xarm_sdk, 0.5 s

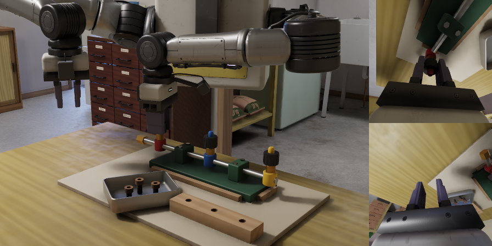R 407 -250 155, 0 0 -100, -45 89 0, 26. L 349 -59 93, 0 0 -100, 99 -13 0, 27. Base. Camera 1335 248 417, -93 -23 -29, -24 97 0
right.set_servo_cartesian([406.5, -249.8, 155.1, 179.9, 0.1, -153.0])
right.set_gripper_position(239)
left.set_servo_cartesian([349.0, -59.0, 93.4, -180.0, 0.1, 82.8])
left.set_gripper_position(248)
base.move(0.0, 0.0, 0.0)

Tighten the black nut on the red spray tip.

right.set_servo_cartesian([407.3, -249.5, 155.3, 179.9, 0.1, -153.0])
left.set_servo_cartesian([350.6, -58.9, 94.3, -180.0, 0.1, 81.9])
left.set_gripper_position(375)
base.move(0.1, -0.1, 0.0)
